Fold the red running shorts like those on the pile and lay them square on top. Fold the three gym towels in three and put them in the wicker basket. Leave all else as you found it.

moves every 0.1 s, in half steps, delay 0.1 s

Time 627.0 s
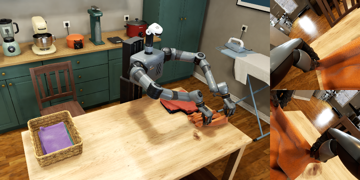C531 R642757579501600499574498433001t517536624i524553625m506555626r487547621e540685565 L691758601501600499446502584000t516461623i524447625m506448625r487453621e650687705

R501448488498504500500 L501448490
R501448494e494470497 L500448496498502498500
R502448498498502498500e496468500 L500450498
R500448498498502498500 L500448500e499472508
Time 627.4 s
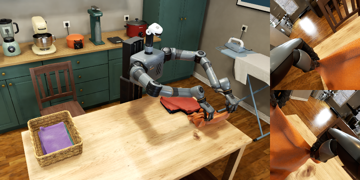C531 R642746577502600498573497431001t517536624i524553625m506555626r487547621e538680564 L691747599502600497446503584000t516461623i524447625m506448625r487453621e650682705

R500448500 L498448500498500500500
R500446502500502500500 L498446500
R498450502500504500500 L498450502500502500500
R500448502 L500448502
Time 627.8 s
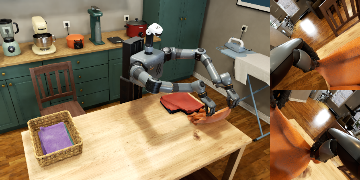C531 R642735577503600497572496430001t517536624i524553625m506555626r487547621e537674564 L691736599502600496447504584000t516461623i524447625m506448625r487453621e650677707

R498450502498502498500 L498450504498502500500
R498448502498502498500 L498448504
R498446504 L497448506
R500446504500502500500 L495446506498500498500e497474510
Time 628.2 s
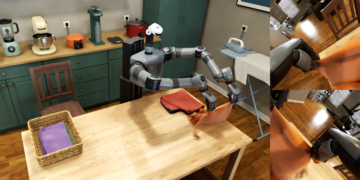C531 R642724577504600496570494429001t517536624i524553625m506555626r487547621e536670564 L691725599503600495448505585000t516461623i524447625m506448625r487453621e650673709

R498450504498504500500 L495448506e497474510
R497454506 L497456508e497480508
R497462506 L497462506e497486506
R498472504 L497474506e497490506
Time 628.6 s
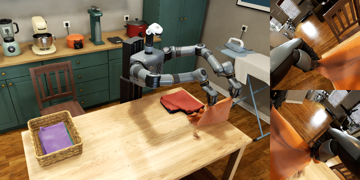C531 R642713578504600495569493428001t517536624i524553625m506555626r487547621e536665565 L690714600504600494448507585000t516461623i524447625m506448625r487453621e649668711

R498480502500502498500 L498480504
R500490502 L498490502500502500500
R500496500500500500500
hold
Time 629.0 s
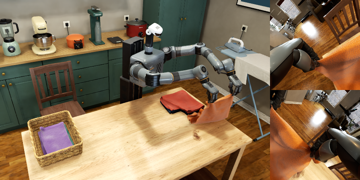C531 R641709579505600495568493427001t516536624i524553625m506555626r487547621e536664565 L689710601504600494448507585000t516461623i524447625m506448625r487453621e649667711

R500500500
hold
hold
hold
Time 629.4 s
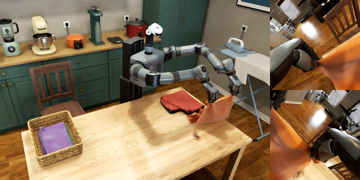C531 R641709578505600495568493427001t516536624i524553625m506555626r487547621e536664565 L690710601504600494448507585000t516461623i524447625m506448625r487453621e649667711

hold
hold
hold
hold
